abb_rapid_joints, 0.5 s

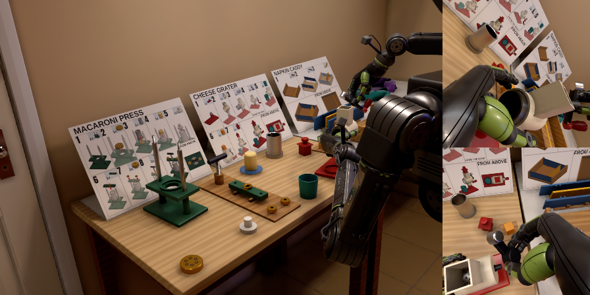R joints 104 49 -98 93 95 -58 68, 558 -155 220, -16 55 -82, 95 -15 -28, 19, tips 14 28 124, 23 61 125, 5 63 125, -10 43 56, -22 42 50. L joints 10 13 -38 116 -14 -35 128, 494 -40 139, 45 -89 1, -88 -44 18, 89, tips 15 5 124, 24 -98 125, 6 -98 125, -10 -40 66, -22 -39 59. Torso joints 361. Base. Camera -495 843 611, 85 -38 -36, -43 -90 -8
T_ROB_R: MoveAbsJ [103.7,48.7,-97.6,92.8,95.3,-58.1,68.2], vmax, fine, tool0;
T_ROB_R: g_MoveTo 18.7;
T_ROB_R: Set_thumb [14.3,27.9,124.1];
T_ROB_R: Set_index [23.4,60.5,125.1];
T_ROB_R: Set_middle [5.5,62.7,125.5];
T_ROB_R: Set_ring [-10.4,43.2,55.6];
T_ROB_R: Set_little [-22.1,42.1,50.4];
T_ROB_L: MoveAbsJ [10.4,12.7,-38.2,115.5,-14.2,-34.9,127.9], vmax, fine, tool0;
T_ROB_L: g_MoveTo 88.5;
T_ROB_L: Set_thumb [15.1,5.1,124.1];
T_ROB_L: Set_index [24.0,-98.5,125.4];
T_ROB_L: Set_middle [6.0,-98.5,125.5];
T_ROB_L: Set_ring [-9.7,-40.2,66.0];
T_ROB_L: Set_little [-21.5,-38.5,59.3];
Set_torso [360.7];
Set_base [0.0,0.0,0.0];

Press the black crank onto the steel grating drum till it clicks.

T_ROB_R: MoveAbsJ [86.1,53.8,-86.5,85.3,117.4,-48.0,33.0], vmax, fine, tool0;
T_ROB_R: g_MoveTo 4.0;
T_ROB_R: Set_thumb [18.3,61.9,110.1];
T_ROB_R: Set_index [21.4,44.6,119.1];
T_ROB_R: Set_middle [5.1,45.3,117.0];
T_ROB_R: Set_ring [-10.2,42.6,55.9];
T_ROB_R: Set_little [-21.7,42.1,50.3];
T_ROB_L: MoveAbsJ [10.8,12.2,-38.3,115.1,-14.2,-35.2,127.7], vmax, fine, tool0;
T_ROB_L: Set_thumb [15.2,5.1,124.1];
T_ROB_L: Set_middle [6.0,-98.7,125.5];
T_ROB_L: Set_ring [-9.7,-40.4,66.8];
T_ROB_L: Set_little [-21.1,-38.7,58.7];
